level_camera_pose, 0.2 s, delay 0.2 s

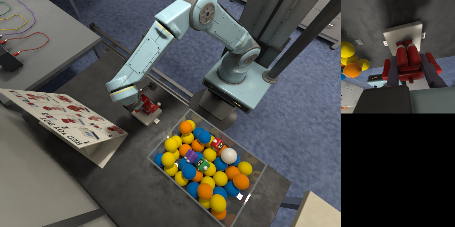R -126 626 311, 12 98 14, -77 1 64, 40. Base. Camera 763, 1 91 41, 100 -1 0
R468657328512598514423501564040 B500500500

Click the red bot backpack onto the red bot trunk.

R468655328512598514423500564054
